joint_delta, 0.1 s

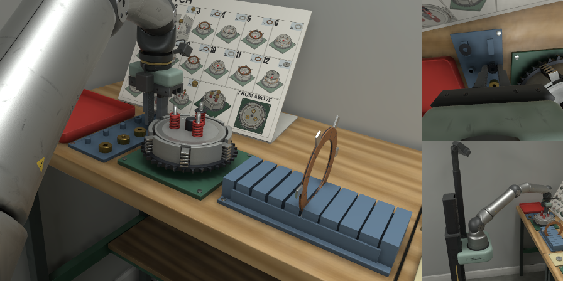R joints -27 57 0 50 0 73 27, 659 317 16, 0 0 -100, 0 -100 0, 22. Torso joints 441. Camera 23 -224 372, 77 48 -43, 55 -83 7

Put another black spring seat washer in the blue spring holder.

R500499500501500500500510
